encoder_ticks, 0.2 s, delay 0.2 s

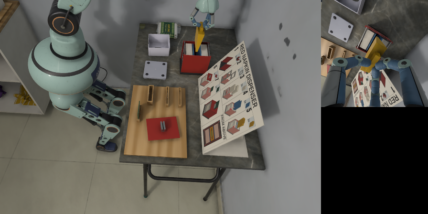R joints -7 25 74 -2 70 7, 548 66 260, 1 -1 -100, 100 1 1, 8, tips 0 -17 133, 7 7 130, -6 7 131. Torso joints 207. Base. Camera 373 -838 901, 1 57 -82, 100 5 4
1967,2336,2896,2028,2840,2128,8,0,-17,133,7,7,130,-6,7,131,207,0,0,2048

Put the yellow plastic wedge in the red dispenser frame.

1964,2341,2907,2025,2817,2132,0,0,-7,126,1,0,124,0,-1,124,207,0,0,2048
